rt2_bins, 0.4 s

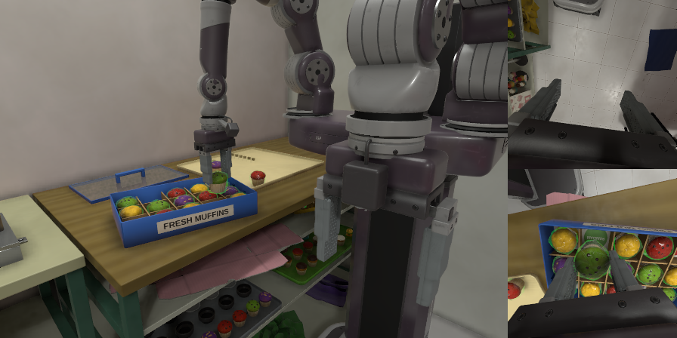R 268 -322 117, -1 0 -100, 100 0 -1, 51. L 466 175 172, 0 0 -100, 0 100 0, 94. Base. Camera 747 283 358, -68 -67 -28, -70 72 -2

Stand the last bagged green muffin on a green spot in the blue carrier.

0 133 131 125 128 128 128 123 128 128 128 128 128 128 0 128 128 128
